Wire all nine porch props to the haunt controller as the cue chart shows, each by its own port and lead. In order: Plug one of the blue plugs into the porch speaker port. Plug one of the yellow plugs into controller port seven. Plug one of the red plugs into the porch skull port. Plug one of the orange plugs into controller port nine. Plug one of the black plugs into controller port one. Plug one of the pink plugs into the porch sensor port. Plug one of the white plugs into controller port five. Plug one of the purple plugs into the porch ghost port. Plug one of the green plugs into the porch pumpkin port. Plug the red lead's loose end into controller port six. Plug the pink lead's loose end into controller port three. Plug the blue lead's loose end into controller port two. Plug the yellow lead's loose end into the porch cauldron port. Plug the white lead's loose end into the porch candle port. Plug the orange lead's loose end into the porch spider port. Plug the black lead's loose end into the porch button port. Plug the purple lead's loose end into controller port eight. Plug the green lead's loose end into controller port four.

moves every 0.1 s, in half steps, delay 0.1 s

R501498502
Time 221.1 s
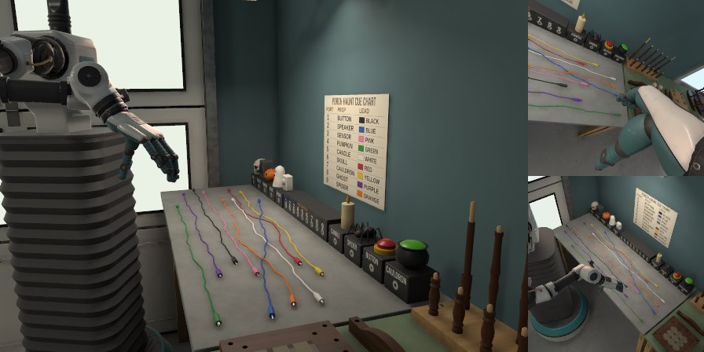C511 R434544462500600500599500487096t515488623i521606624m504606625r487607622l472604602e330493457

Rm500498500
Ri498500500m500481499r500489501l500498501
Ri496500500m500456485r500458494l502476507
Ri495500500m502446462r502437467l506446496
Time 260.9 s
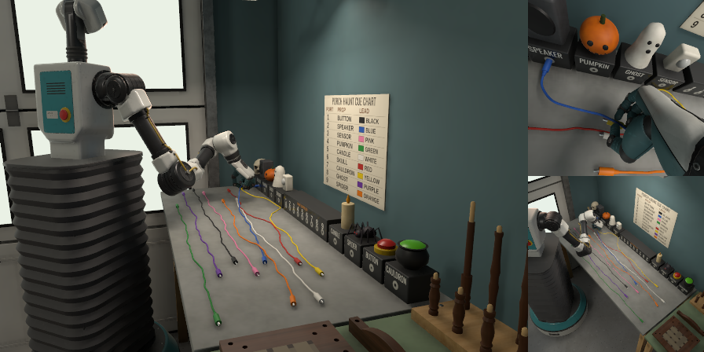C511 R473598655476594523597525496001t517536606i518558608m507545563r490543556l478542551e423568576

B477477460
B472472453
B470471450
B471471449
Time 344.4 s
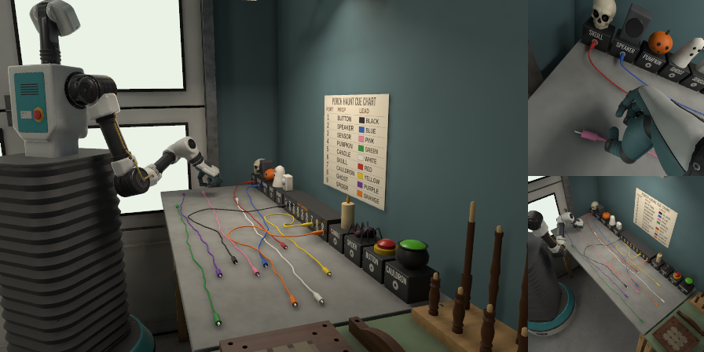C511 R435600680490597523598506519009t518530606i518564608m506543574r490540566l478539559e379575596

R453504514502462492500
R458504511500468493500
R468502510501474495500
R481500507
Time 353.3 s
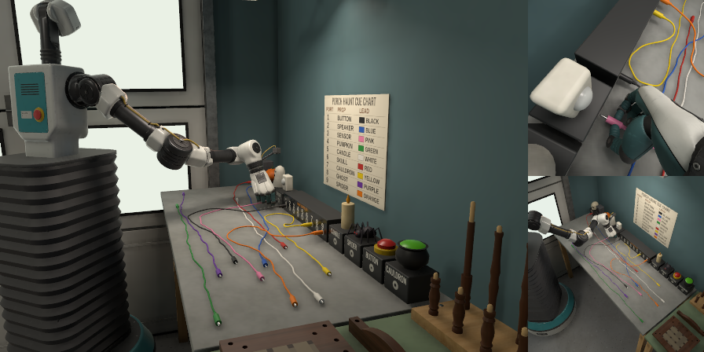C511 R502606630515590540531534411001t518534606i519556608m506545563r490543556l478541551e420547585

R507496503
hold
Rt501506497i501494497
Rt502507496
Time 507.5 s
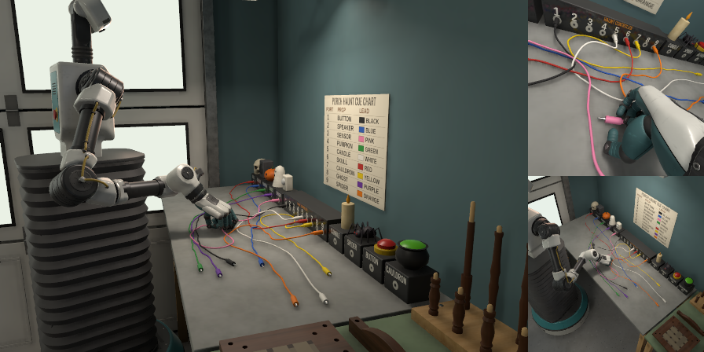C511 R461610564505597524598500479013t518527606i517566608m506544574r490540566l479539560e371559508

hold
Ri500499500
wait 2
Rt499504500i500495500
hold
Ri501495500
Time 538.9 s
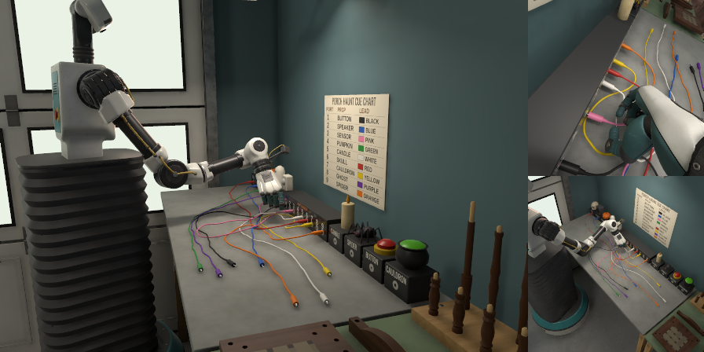C511 R508599589520596520525515404009t517530606i518564608m506543574r490540564l479539558e418564577

R476490496r500500502
hold
hold
hold
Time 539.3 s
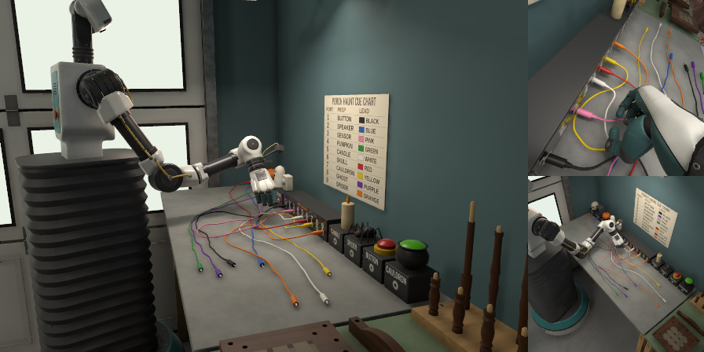C511 R504597588520596520525515404009t517530606i518564608m506543574r490540566l478539559e414567575

R497496499
R508498502500498500500
R526504508500496500500
R545510513500496500500
R554514517500496500500
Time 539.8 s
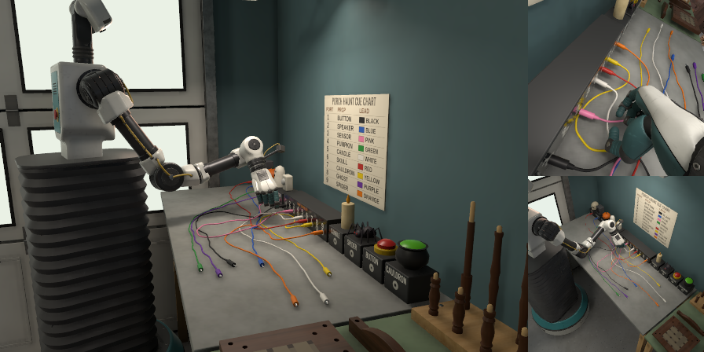C511 R506598588519596521526515405009t517530606i518564608m506543574r490540566l478539559e416566575

R548516513500496500500
R529518510
R513520506
R505522504
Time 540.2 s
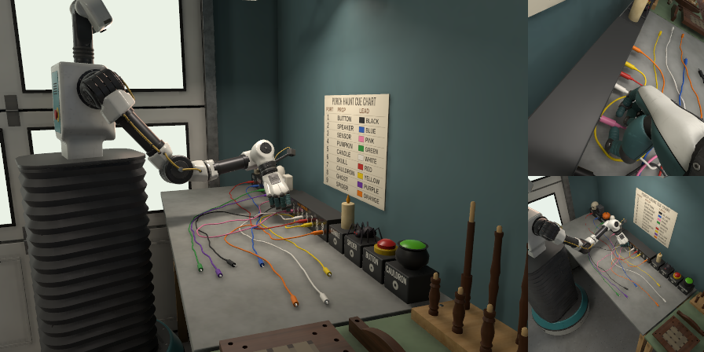C511 R515602591518596521528515405009t517530606i518564608m506543574r490540566l478539559e423561579

R501518502
hold
hold
hold
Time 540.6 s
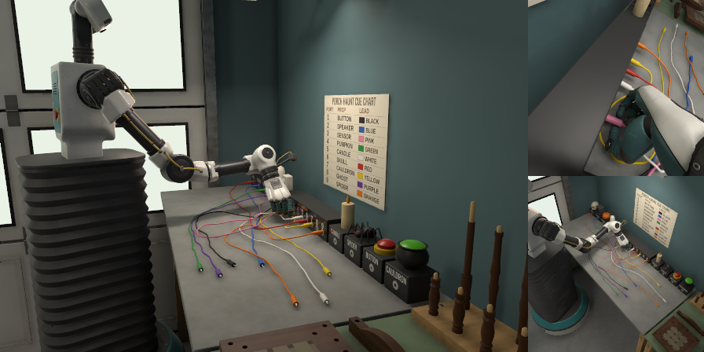C511 R516606591518596521528515405009t517530606i518564608m506543574r490540566l478539559e423560580

Rt500505500i500495500
hold
Ri501495500
Ri501495500
Rt500496500i500497500
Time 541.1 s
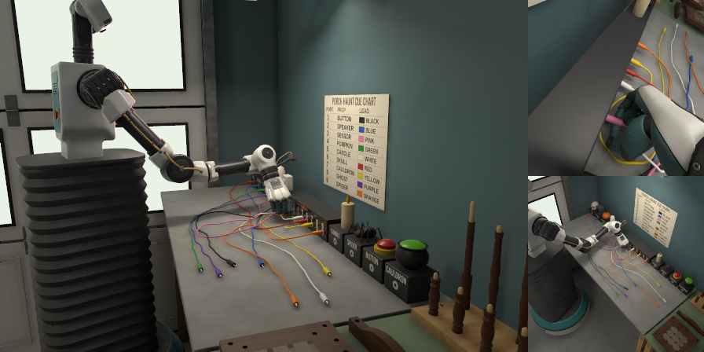C511 R516606591518596521528515405002t517534606i518560608m506543574r490540566l478539559e423560580

Rt501506496i501492495m500500499r500500499l501500499
Rt502517490i503484489m500500497r500500497l501500497
Rt503524485i505479484m500500497
Rt503521486m500500497r500500497l501500497
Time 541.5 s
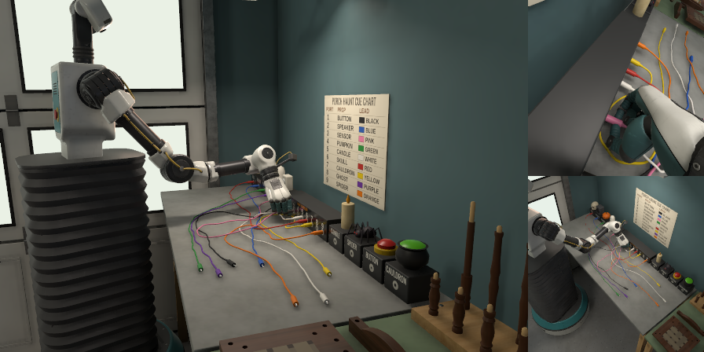C511 R516606591518596521528515405000t518535605i519556607m506543572r490540565l479539558e423560580

R502494503501504497500t503522486i504478484m500500497r500500497
R505492504499510498500m500500497r500500497l500500498
R509492507500514500500i505478484m500500497r500500497l500500498
R511492507500514500500m500500497l500500498
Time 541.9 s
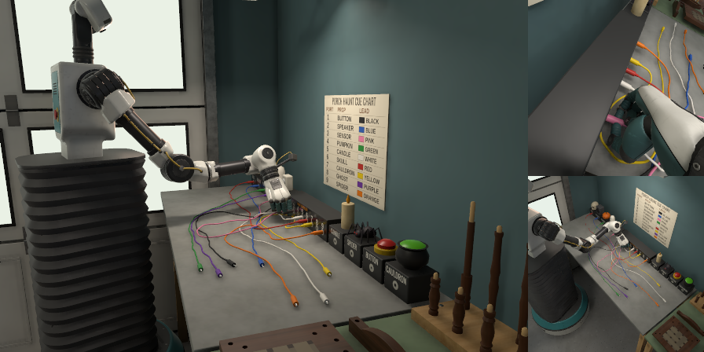C511 R516606591519596520525515404000t517537605i519557607m506543568r490540561l479539555e423560580

R514492508502512499500m500500497r500501497l500501498
R515490510501508497500
R518490510m500501498l500501499
R521490511t506521486r499501499l500501499
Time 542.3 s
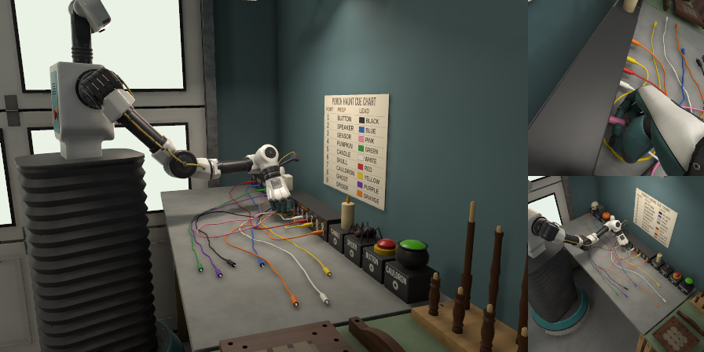C511 R517606592521596519517515403000t515538604i519557607m506543565r490541558l479540552e426557583

R523490512
R523488512
R523486512m500501499r500501499l500501499
hold
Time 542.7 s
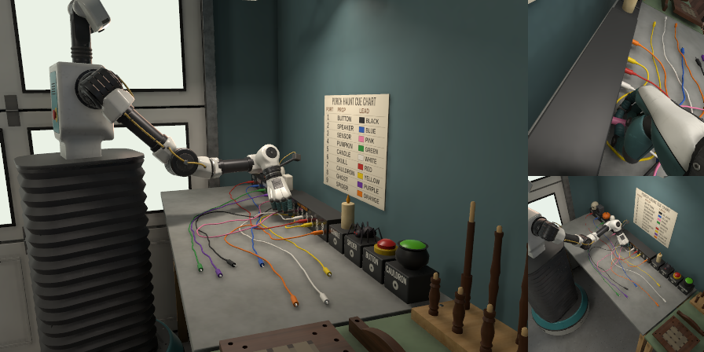C511 R518606592521596518516515402000t512539603i518557607m506544563r490542557l478541552e427556584

R522486513
R521488515
R523490514
R523492512502498499500
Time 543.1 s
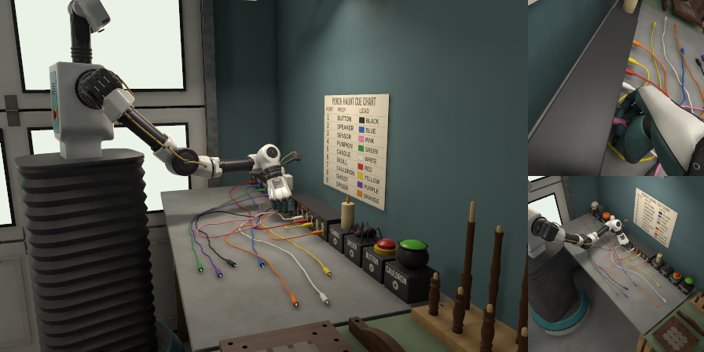C511 R518606592521596518516515402000t511539603i518557608m506545563r490542556l478542551e427555584

R524490509
R523488507
R521488508
R521488511
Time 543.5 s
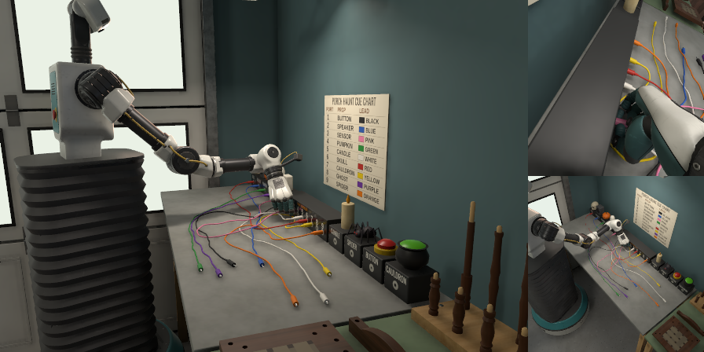C511 R519606592521596519516515402000t511539603i518557607m506545563r490542556l478542551e428555584

hold
hold
R519488512501506497500
R518488515501514497500
R516486516499518498500
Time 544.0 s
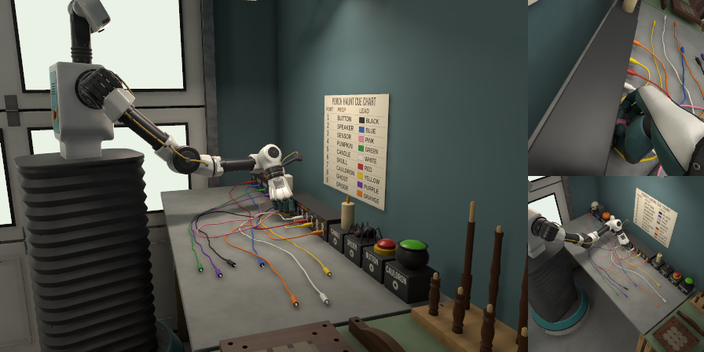C511 R519606592522596518513515402000t510539603i518557607m506545563r490542556l478542551e429554585

R517486518499518498500
R517488518502512499500
R515490517502506499500
hold
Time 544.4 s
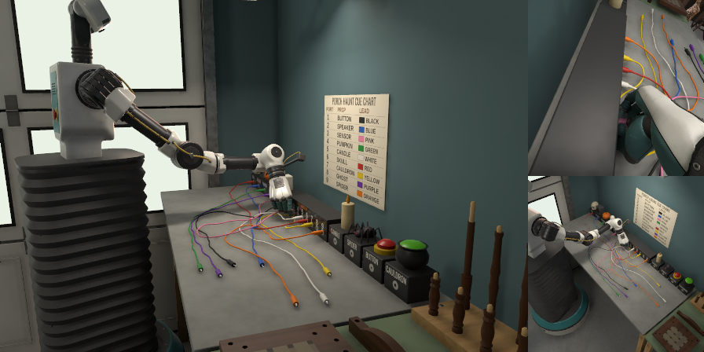C511 R519606593523596515502515401000t510540603i518557608m506545563r490542556l478542551e431551587

R515488514501496497500t511520487i506475482r500501500
hold
hold
hold
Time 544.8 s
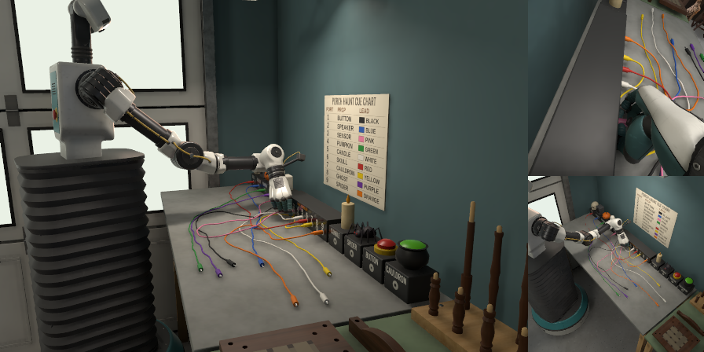C511 R519606593523596515502515401000t510540603i518558608m506545563r490543556l478542551e431551587

R513488513
R510490513
R507490512
R504492511
R507492512
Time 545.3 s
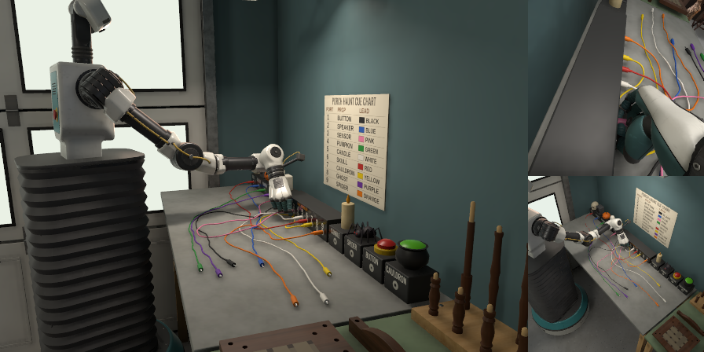C511 R519606593524596515502515401000t510540603i518558608m506545563r490543556l478542551e430552587

R508492514
R511490514
R514490515
R514490515
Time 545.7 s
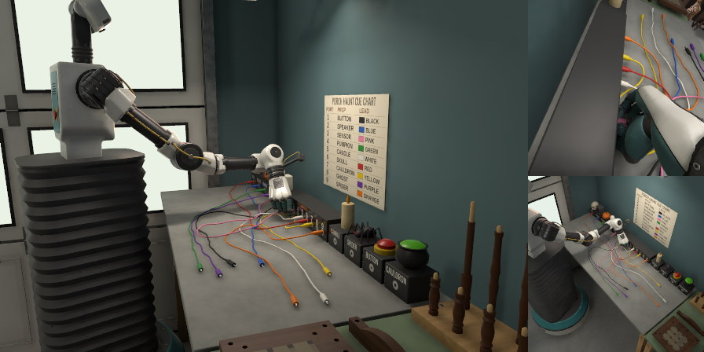C511 R519606593524596515502515401000t511540603i518558608m506545563r490543556l478542551e430552587

R515492517
R515490517
hold
hold
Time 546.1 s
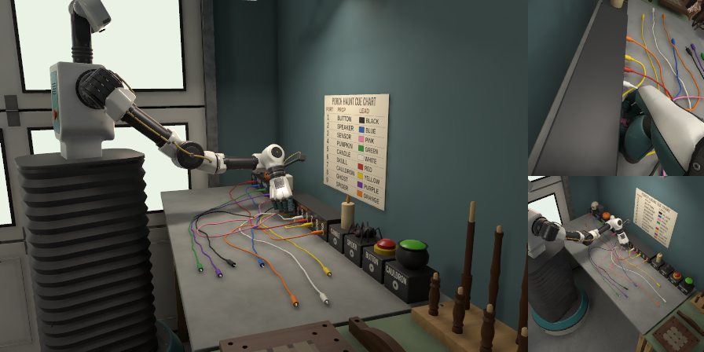C511 R520606593524596515502515401000t511540603i518558608m506545563r490543556l478542551e431550588

R506490510500488500500t508516491i505480487
R503492505500478500500t503506497i502492496
R500492500502474499500t500499500i500501500
R499494498502476499500t500497500i500502499
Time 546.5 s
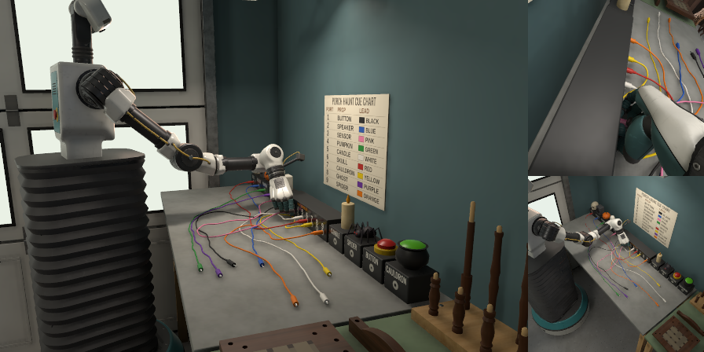C511 R520606593522596517510515402000t511539603i519559609m506545563r490543556l478542551e430552587

R498496497500482500500t500495500i499503499
R494496494498488501500t503491503i499504498m500499505r500498503l500498503
R490484495t505493503m500498507r500499503l500499503
R483472494t505496502i500502500m500498507r500498506l501498506
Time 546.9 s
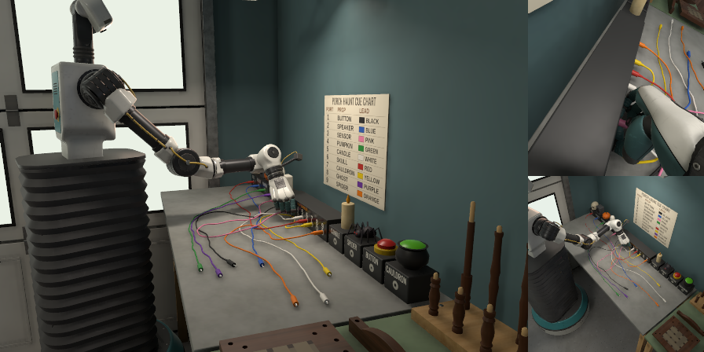C511 R520606593520596520521516403008t512532605i518564607m506544566r490542558l478541552e427556583

R475468494i500500501m500500506r500500504l501500504
R467470492t502500500m500500504r500500504l500500503
R455474487i500499500m500500503r500500502l500500502
R444476485r500500502
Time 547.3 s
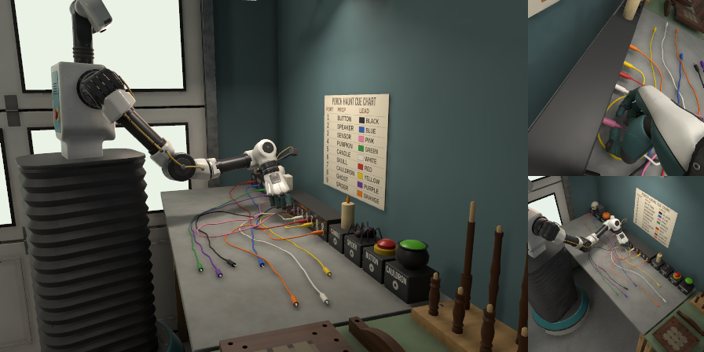C511 R516601591520596520521515403009t516530606i518565608m506543573r490541563l478540557e424559581

R447480485r500500502
R459484490l501500501
R476490496r500499501
R490494499r500499501l500499501
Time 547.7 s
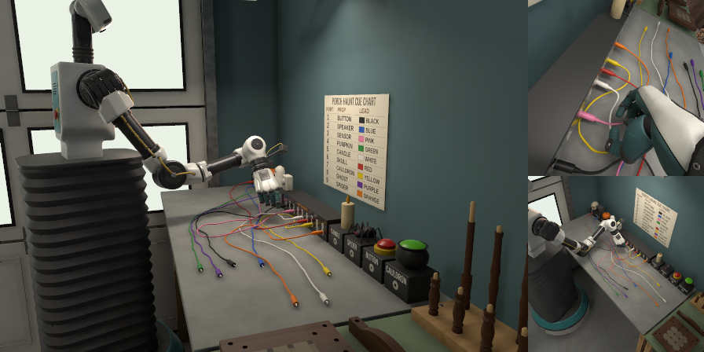C511 R507598588520596520521515403009t517530606i518564608m506543574r490541565l478540559e417565576

Rl500499501
hold
hold
R495498480499506498500t500498501i500502500
R492498456499512498500
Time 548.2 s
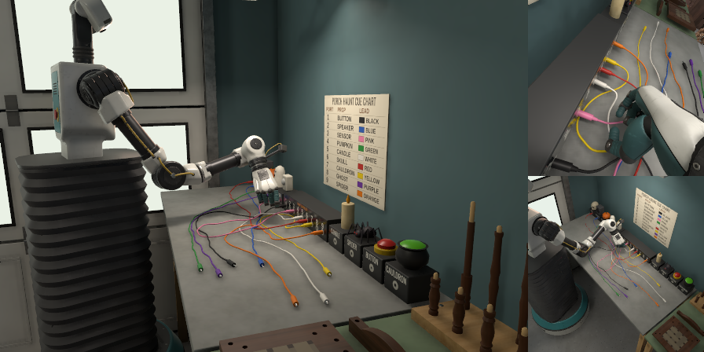C511 R506598588520596520521515403009t517530606i518564608m506543574r490540566l479539560e417565576

R488500426497520499500
R486500410498524501500
R485502397497528502500
R484500391497530502500
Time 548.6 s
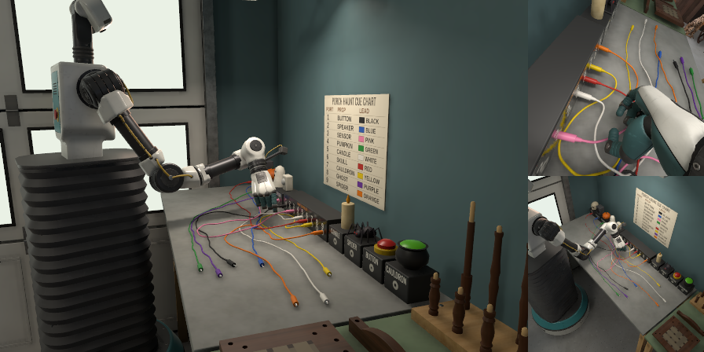C511 R504598576522596516510514402012t517528607i518566608m506543574r490540566l479539560e417567567

R484500391496530500500
R483500389496532500500
R483502389496532500500
R485500390497532502500
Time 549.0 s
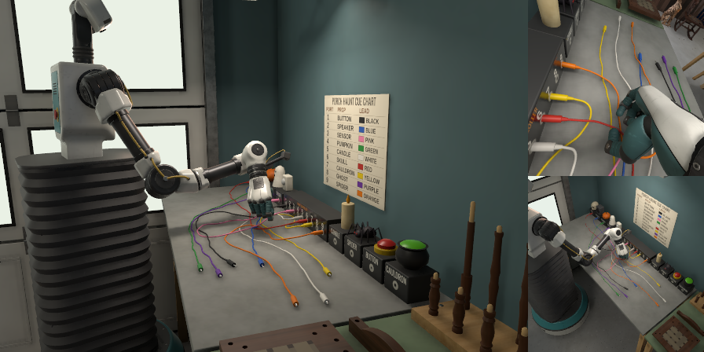C511 R502599557524597510492512401012t517528607i518566608m506543574r490540566l479539560e417566551

R485500390497532502500
R484500388496532500500
R483502386496532500500
R483502386496532500500
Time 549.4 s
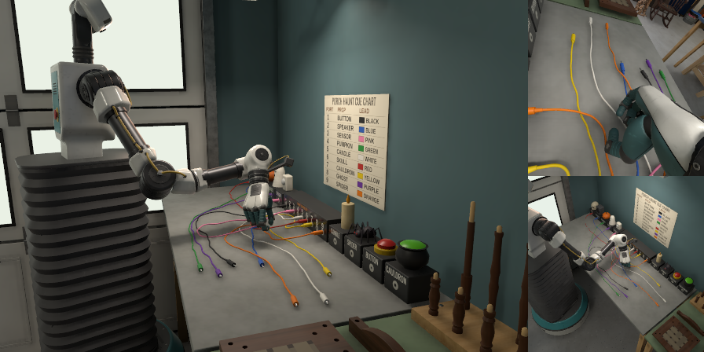C511 R499600532525597501468510406012t517528607i518566608m506543574r490540566l479539560e418561534

R484500388497532502500
R484500391497530502500
R486498399496528500500
R487500412496524500500
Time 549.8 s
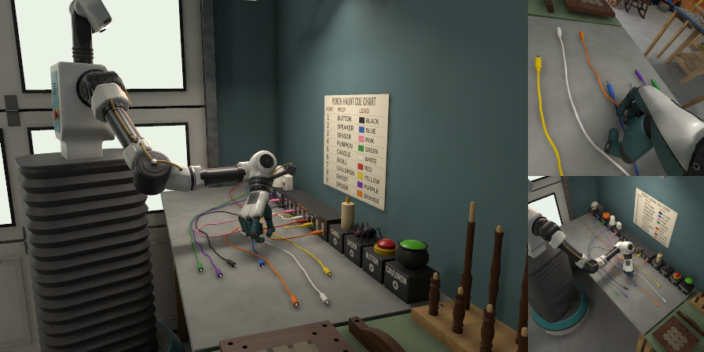C511 R497601510524597494449507414012t517528607i518566608m506543574r490540566l479539560e419552520

R489498432498520501500
R493498453498514501500
R496496474
hold
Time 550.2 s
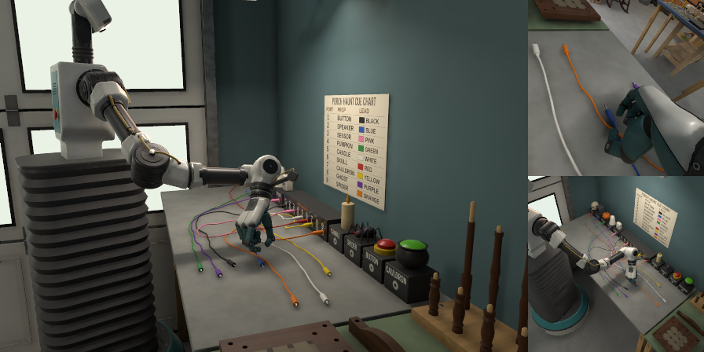C511 R495602496522597490438506421012t517528607i518566608m506543574r490540566l479539560e420547515

R497496499
R497496502
hold
R496502498500506500500
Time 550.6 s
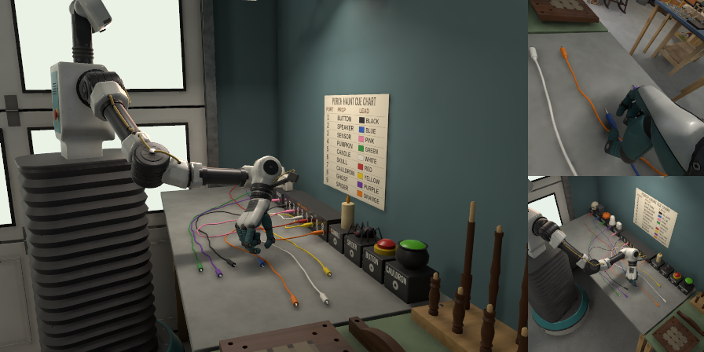C511 R495602494522597488437505423012t517528607i518566608m506543574r490540566l479539560e420546515

R494514490500514500500
R492522486500518500500
R492524491500514500500
R494520494500508500500
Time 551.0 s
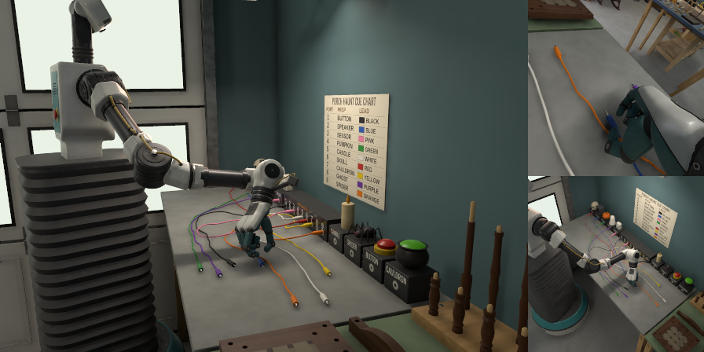C511 R495604492521597487431505427012t517528607i518566608m506543574r490540566l479539560e421548517

R495518499
R495516499
R492510495
R491506493
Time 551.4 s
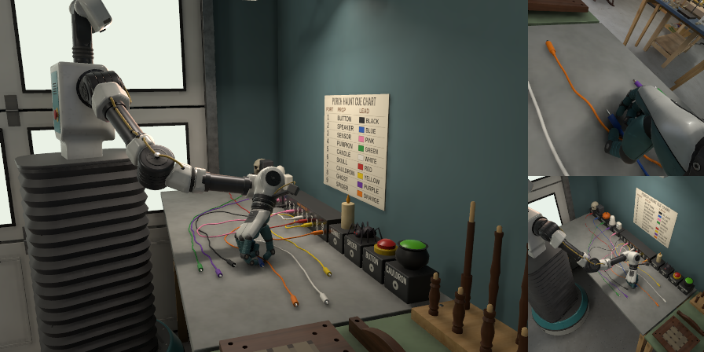C511 R494609491520597486429505430012t517528607i518566608m506543574r490540566l479539560e422549520

R492506495
R495506499
hold
hold
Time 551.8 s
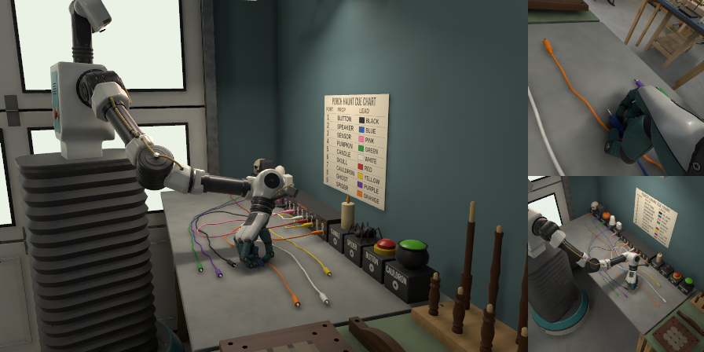C511 R493610490521597486429505430012t517528606i518566608m506543574r490540566l479539560e422549520

Ri500495500
hold
Ri500495500
Ri500495500
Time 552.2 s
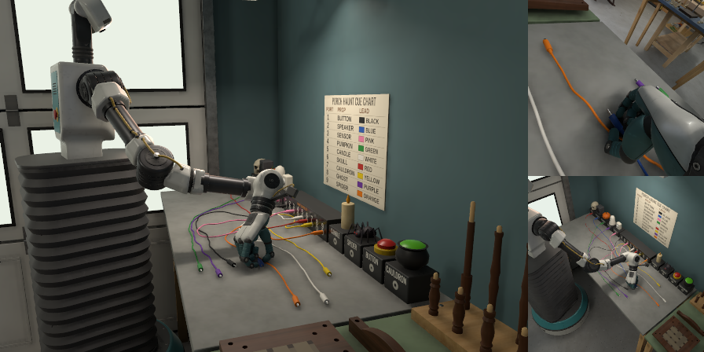C511 R494610490521597486429505430010t517528606i518563608m506543574r490540566l479539560e422549520

Ri500495500
Ri501495500
Ri501495500
Ri501495499
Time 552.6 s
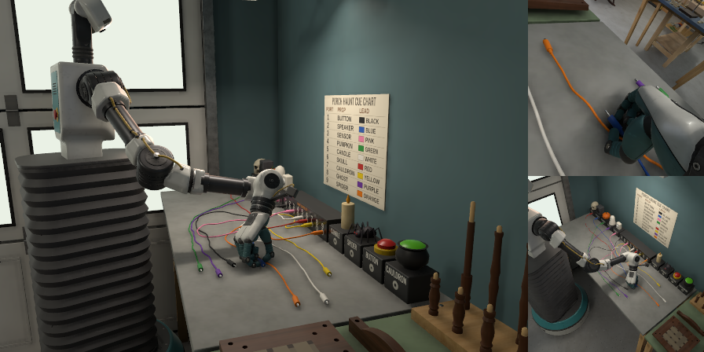C511 R494610490521597487429506430008t517528606i518558608m506543574r490540566l479539560e422549520

Rt501505499i501495497
Rt502516494i503487491m500500498r500500497l500501498
Rt503524488i505480485m500500497l501500497
Rt503525486i506478482m500500497r500500497l501501497
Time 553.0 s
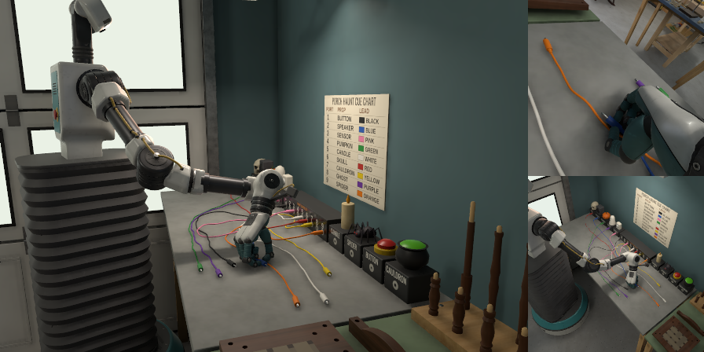C511 R494610490521597487429506430002t518532605i519554607m507543573r490540565l478539559e422549520

Ri505477482m500500497r500500497l501501497
R493494500t503524485i506476481m500500497r500500497
R493486500m500500497r500500497l500500498
R496476500t503525484i506475480m500500497r500500497l500500498
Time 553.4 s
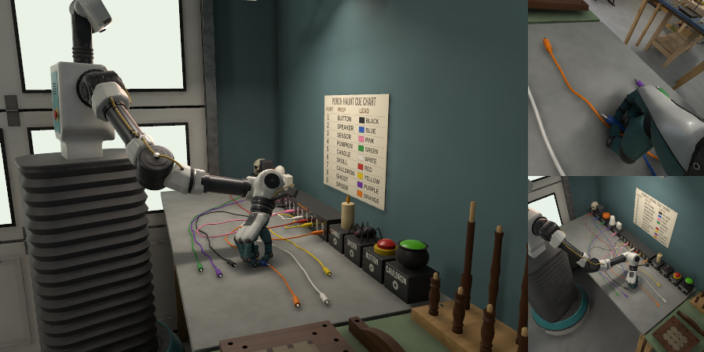C511 R494610490521597486429505430000t518534606i519554608m507543570r490540562l479540556e422549520

R498466501
R497456502t504525482i506474478m500500497r500501498l500501498
R497452502
R497452502
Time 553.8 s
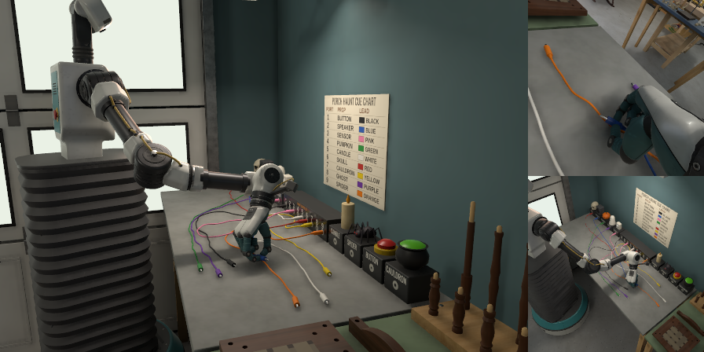C511 R493605490520597486429505430000t516535606i519554609m507543566r490540558l479541553e421547516

R498462501m500501498r499501498l500501498
R498476501
hold
Rm500501499r500502499
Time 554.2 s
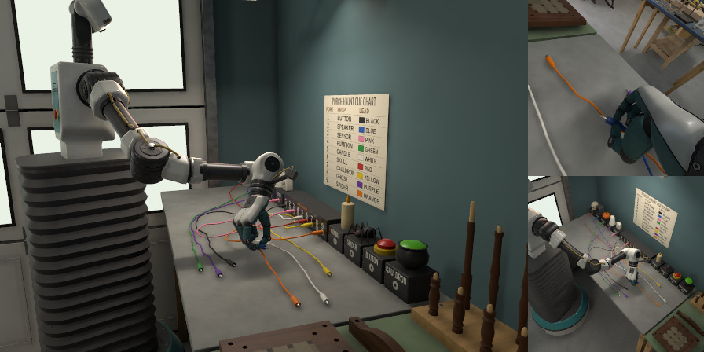C511 R493598490520597486429505430000t516535606i519554609m507544563r490542556l478542551e421543512

hold
hold
hold
hold
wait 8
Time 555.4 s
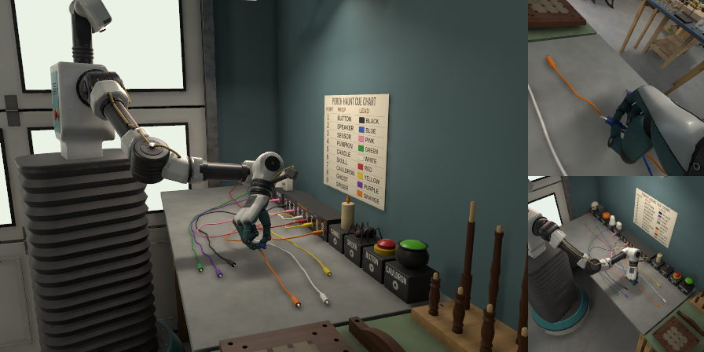C511 R493598490520597486429505430000t516535606i519554609m507545562r490543555l478542550e421543512

R495496503499498498500
R486496520499490498500t504521486i505477482
R475496540498478501500t504518488i505479484
R465494558497468502500t504516490i504480486
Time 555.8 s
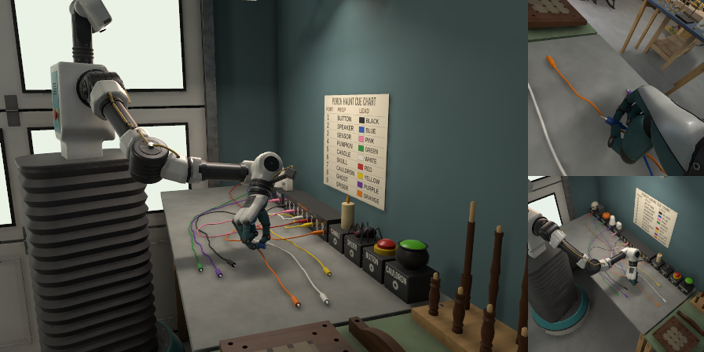C511 R493598491521597486430505428000t516535606i519554609m507545562r490543555l478542550e420542510

R459496569497462502500t504515491i504482487
R458496574498458501500t503514492i504483488
R460496573499458503500t503513492i504484489
R462498572499458503500
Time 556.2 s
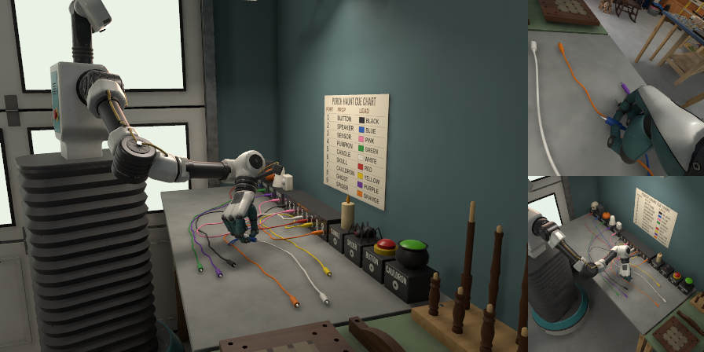C511 R485598504523597490450503414000t516535607i519554609m507545562r490543555l478542550e412541503

R463498571499458503500t503512493
R465498570499458503500i504485490
R467496566501460502500
R471498564501458502500i503485490
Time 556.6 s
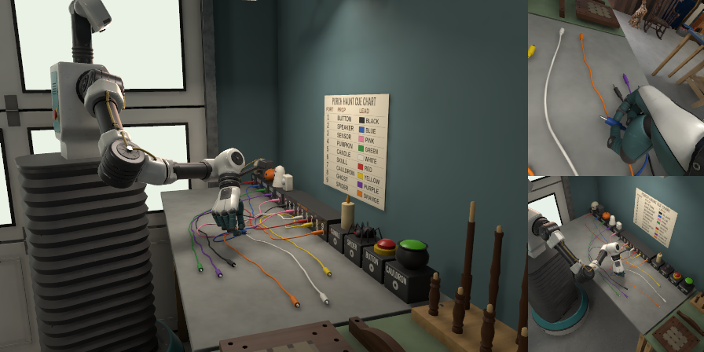C511 R478598517524597495476501403000t516534607i519554609m507545562r490543555l478542550e405544502

R474498562504458502500
R476498561504458502500
R477496556504460502500
R479496555504458502500
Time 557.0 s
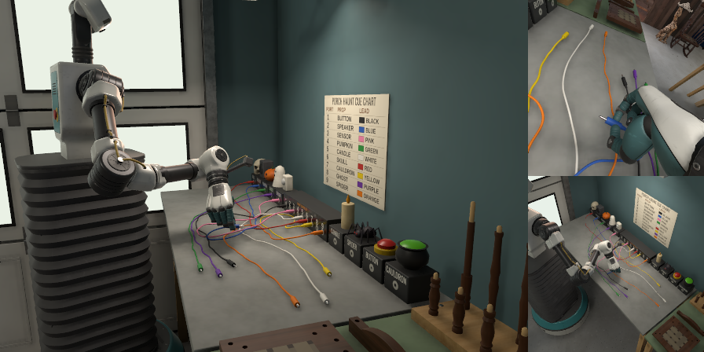C511 R474598528523597503500503400000t517534607i519554609m507545562r490543555l478542550e398550504

R481496553507458503500
R481498553507458503500
R482498552507458503500
R482498552507460503500
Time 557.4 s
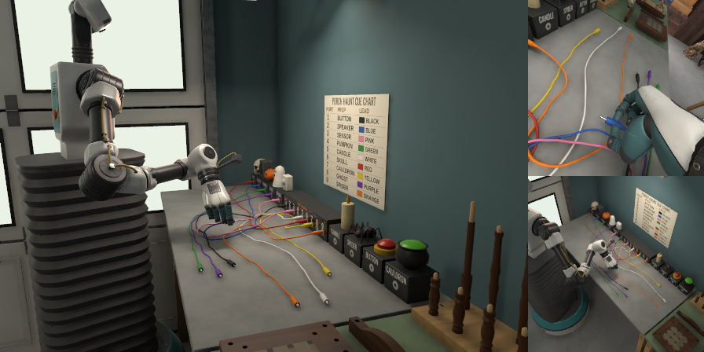C511 R469597540518598513531507405000t517534607i519554609m507545562r490543555l478542550e392553504

R484496551507460503500
R486496546505466504500
R489498537504472502500
R496498524503484501500
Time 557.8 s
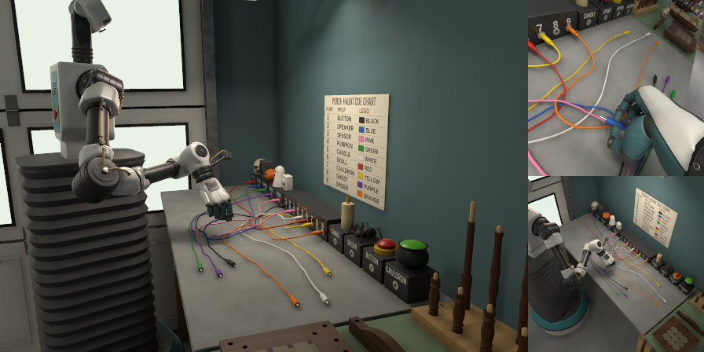C511 R465597549511597520555511417000t517534607i519554609m507545562r490543555l478542550e387555505

R497498511
hold
hold
hold
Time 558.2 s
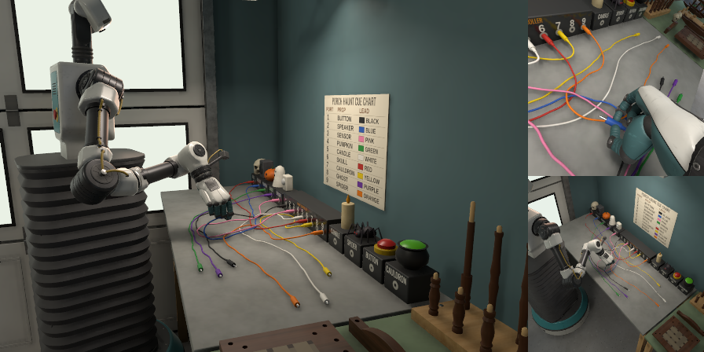C511 R464597552509597522560512421000t517534607i519554609m507545562r490543555l478542550e386556506

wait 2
R500500504
hold
R500500504
hold
